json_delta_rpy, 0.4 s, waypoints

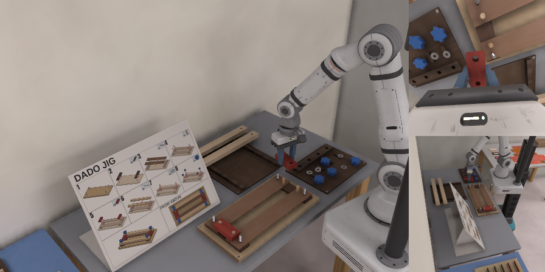R 414 148 946, 1 -1 -100, 7 100 -1, 37. Base. Camera -594 1032 1922, 73 -40 -55, -50 -87 -4

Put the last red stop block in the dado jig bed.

{"arm": {"position": {"x": -66.8, "y": 31.9, "z": -11.5}, "rotation": {"roll": 0.3, "pitch": 0.4, "yaw": 14.8}, "grip": 0.00}, "base": {"forward": 0.1, "left": 0.0, "turn_left": 0.0}}
